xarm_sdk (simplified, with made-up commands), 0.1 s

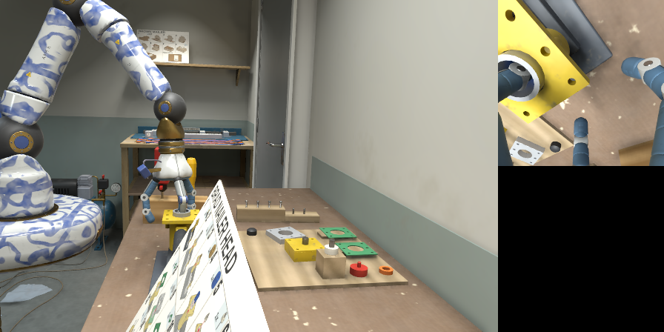R 415 -50 105, 4 -10 -99, -35 93 -11, 91, tips 0 -53 146, 46 27 147, -47 27 147. Base. Camera 455 -981 400, 14 97 -18, 99 -14 3
arm.set_servo_cartesian([415.0, -50.1, 104.6, -173.6, 0.0, -159.3])
arm.set_gripper_position(547)
arm.move_thumb(0.0, -53.3, 146.2)
arm.move_index(46.2, 27.1, 146.6)
arm.move_middle(-47.0, 27.1, 147.1)
base.move(0.0, 0.0, 0.0)

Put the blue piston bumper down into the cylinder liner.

arm.set_servo_cartesian([414.8, -50.9, 93.4, -174.3, 0.1, -159.3])
arm.set_gripper_position(555)
arm.move_thumb(0.0, -54.1, 146.9)
arm.move_index(46.5, 27.6, 146.5)
arm.move_middle(-47.3, 27.2, 147.0)
base.move(0.1, 0.0, 0.0)
